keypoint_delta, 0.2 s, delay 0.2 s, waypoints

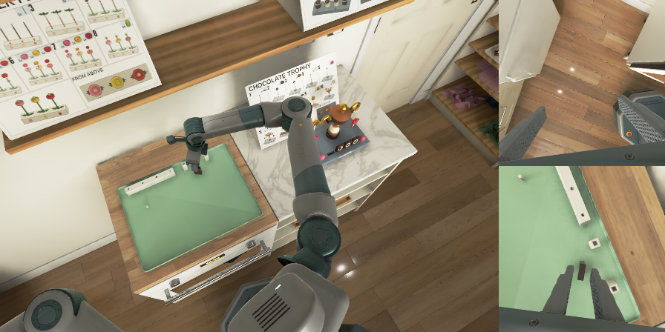R -237 1106 574, -17 99 1, 8 0 100, 30. L -661 992 -234, 0 100 0, 52 0 85, 128. Base. Camera 2063, -1 89 46, 100 2 0

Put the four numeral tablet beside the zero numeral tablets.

R500530500500500500500500500 L500500500501501501501501501 B500500500
